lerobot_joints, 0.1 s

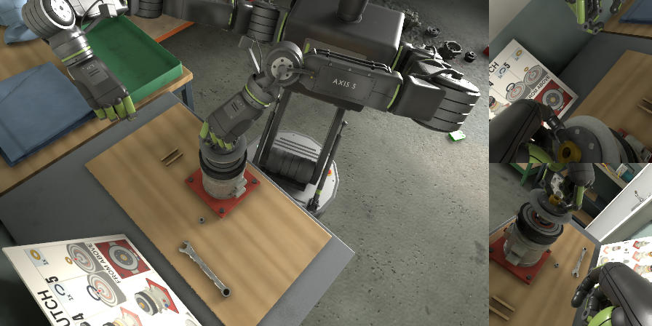R joints 119 64 -97 66 128 -94 -57, 478 -398 231, -1 2 -100, 38 93 1, 14, tips 17 27 106, 17 67 107, 6 43 74, -10 40 66, -22 39 60. L joints 119 2 -91 83 92 -66 47, 448 -162 223, 0 -1 -100, -76 64 -1, 9, tips 18 -31 107, 17 -67 108, 6 -45 63, -10 -42 56, -22 -42 51. Torso joints 282. Camera 811 -13 799, -49 -13 -86, -37 93 7
{"right_j1.pos": 118.7, "right_j2.pos": 63.5, "right_j3.pos": -97.0, "right_j4.pos": 66.2, "right_j5.pos": 128.3, "right_j6.pos": -94.0, "right_j7.pos": -56.8, "right_grip.pos": 14, "right_thumb_x.pos": 17.1, "right_thumb_y.pos": 26.7, "right_thumb_z.pos": 106.0, "right_index_x.pos": 17.5, "right_index_y.pos": 67.4, "right_index_z.pos": 107.4, "right_middle_x.pos": 6.1, "right_middle_y.pos": 43.4, "right_middle_z.pos": 73.9, "right_ring_x.pos": -9.8, "right_ring_y.pos": 40.0, "right_ring_z.pos": 66.0, "right_little_x.pos": -21.7, "right_little_y.pos": 38.8, "right_little_z.pos": 59.8, "left_j1.pos": 119.0, "left_j2.pos": 1.6, "left_j3.pos": -91.0, "left_j4.pos": 83.2, "left_j5.pos": 92.3, "left_j6.pos": -65.8, "left_j7.pos": 47.2, "left_grip.pos": 10, "left_thumb_x.pos": 17.8, "left_thumb_y.pos": -31.4, "left_thumb_z.pos": 106.6, "left_index_x.pos": 17.3, "left_index_y.pos": -67.1, "left_index_z.pos": 108.2, "left_middle_x.pos": 6.3, "left_middle_y.pos": -44.6, "left_middle_z.pos": 62.7, "left_ring_x.pos": -10.5, "left_ring_y.pos": -42.0, "left_ring_z.pos": 56.0, "left_little_x.pos": -22.2, "left_little_y.pos": -42.2, "left_little_z.pos": 50.8, "t1.pos": 281.7}

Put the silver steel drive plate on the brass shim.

{"right_j1.pos": 118.7, "right_j2.pos": 63.6, "right_j3.pos": -97.0, "right_j4.pos": 66.2, "right_j5.pos": 128.3, "right_j6.pos": -94.0, "right_j7.pos": -56.8, "right_grip.pos": 14, "right_thumb_x.pos": 17.7, "right_thumb_y.pos": 26.7, "right_thumb_z.pos": 105.9, "right_index_x.pos": 17.4, "right_index_y.pos": 67.5, "right_index_z.pos": 107.2, "right_middle_x.pos": 6.1, "right_middle_y.pos": 43.4, "right_middle_z.pos": 74.0, "right_ring_x.pos": -9.8, "right_ring_y.pos": 40.0, "right_ring_z.pos": 66.1, "right_little_x.pos": -21.6, "right_little_y.pos": 38.8, "right_little_z.pos": 59.8, "left_j1.pos": 118.7, "left_j2.pos": 1.8, "left_j3.pos": -91.1, "left_j4.pos": 83.7, "left_j5.pos": 92.0, "left_j6.pos": -65.6, "left_j7.pos": 47.5, "left_grip.pos": 0, "left_thumb_x.pos": 21.5, "left_thumb_y.pos": -59.8, "left_thumb_z.pos": 85.8, "left_index_x.pos": 25.0, "left_index_y.pos": -35.0, "left_index_z.pos": 84.1, "left_middle_x.pos": 6.3, "left_middle_y.pos": -44.6, "left_middle_z.pos": 62.6, "left_ring_x.pos": -10.7, "left_ring_y.pos": -42.2, "left_ring_z.pos": 55.9, "left_little_x.pos": -21.8, "left_little_y.pos": -42.2, "left_little_z.pos": 50.7, "t1.pos": 281.8}
